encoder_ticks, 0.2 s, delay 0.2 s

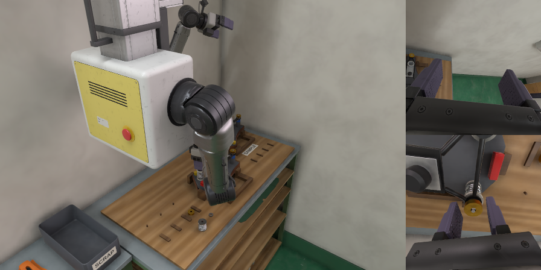R joints 14 -3 -49 93 9 -104 123, 361 57 154, 0 0 -100, -95 -30 0, 42. L joints 59 13 -17 109 34 -90 43, 624 128 691, 82 -42 -39, -20 -85 49, 94. Torso joints 634. Base. Camera -518 -653 972, 68 53 -51, 61 -79 -1
2212,2014,1490,3103,2154,863,3451,42,2720,2192,1856,3285,2432,1021,2538,94,634,0,0,2048

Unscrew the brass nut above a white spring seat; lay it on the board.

2211,2014,1489,3096,2153,871,3450,16,2720,2192,1856,3285,2433,1022,2538,94,634,0,0,2048
